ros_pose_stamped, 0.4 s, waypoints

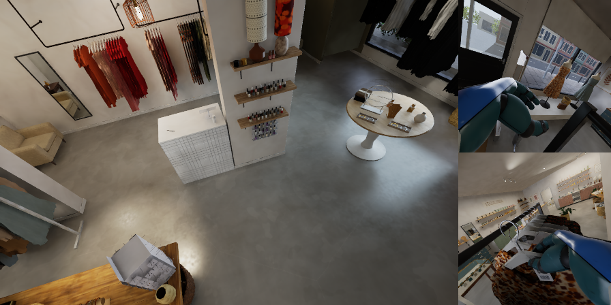R 635 -403 1488, 91 0 -42, 0 -100 0, 7, tips 16 52 122, 21 74 125, 4 75 125. L 647 401 1528, 91 2 -42, 2 -100 0, 37, tips 15 -21 124, 22 -73 126, 4 -73 125. Base. Camera -748 -2314 2783, -65 8 -75, 26 96 -13
right_pose: {position: {x: 0.6350, y: -0.4030, z: 1.4881}, orientation: {x: 0.844, y: 0.000, z: 0.537, w: 0.001}}
right_gripper: {position: 0.0072}
right_thumb: {thumb_x: 0.0164, thumb_y: 0.0523, thumb_z: 0.1221}
right_index: {index_x: 0.0215, index_y: 0.0739, index_z: 0.1252}
right_middle: {middle_x: 0.0041, middle_y: 0.0752, middle_z: 0.1245}
left_pose: {position: {x: 0.6471, y: 0.4013, z: 1.5279}, orientation: {x: -0.843, y: -0.005, z: -0.539, w: 0.006}}
left_gripper: {position: 0.0373}
left_thumb: {thumb_x: 0.0155, thumb_y: -0.0205, thumb_z: 0.1243}
left_index: {index_x: 0.0216, index_y: -0.0728, index_z: 0.1256}
left_middle: {middle_x: 0.0042, middle_y: -0.0728, middle_z: 0.1252}
base: {forward: 0.0000, left: 0.0000, turn_left: 0.000}

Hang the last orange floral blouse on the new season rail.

right_pose: {position: {x: 0.6675, y: -0.4019, z: 1.4953}, orientation: {x: 0.843, y: 0.001, z: 0.538, w: 0.002}}
right_gripper: {position: 0.0000}
right_thumb: {thumb_x: 0.0227, thumb_y: 0.0775, thumb_z: 0.1069}
right_index: {index_x: 0.0206, index_y: 0.0514, index_z: 0.1182}
right_middle: {middle_x: 0.0041, middle_y: 0.0657, middle_z: 0.1218}
left_pose: {position: {x: 0.6466, y: 0.4015, z: 1.5280}, orientation: {x: -0.842, y: -0.005, z: -0.539, w: 0.006}}
